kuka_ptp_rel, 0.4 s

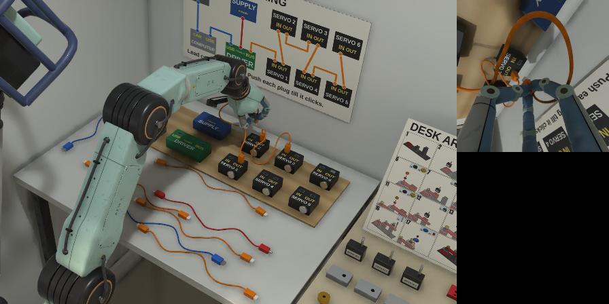R joints -2 15 81 -7 36 2, 673 0 127, 58 -5 -82, 82 8 57, 9, tips 0 -13 140, 13 -4 143, -10 -4 143. Torso joints 56. Base. Camera -564 -673 1152, 66 40 -64, 56 -83 5

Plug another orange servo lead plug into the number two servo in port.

PTP_REL {A1 -0.72, A2 0.96, A3 7.05, A4 -7.34, A5 -12.78, A6 8.11}
GRIP(22.7)
